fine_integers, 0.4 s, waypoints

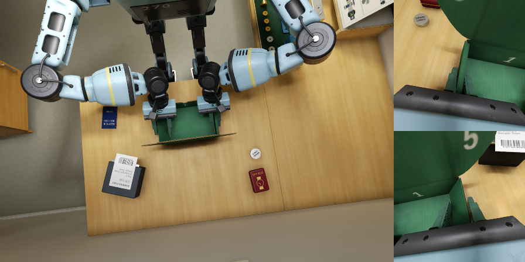R 496 -97 921, 65 -8 -76, -2 -100 9, 40. L 493 103 903, 62 5 -78, 0 -100 -6, 13. Base. Camera 635 16 1827, -13 1 -99, 14 99 0
49601,-9715,92064,28659,162,10567,3991,49266,10343,90325,-29099,333,-10134,1251,0,0,0

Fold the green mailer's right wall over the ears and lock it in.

49799,-10671,91538,28654,153,10579,890,49546,10439,89094,-28867,384,-10522,1161,-3,-13,-4
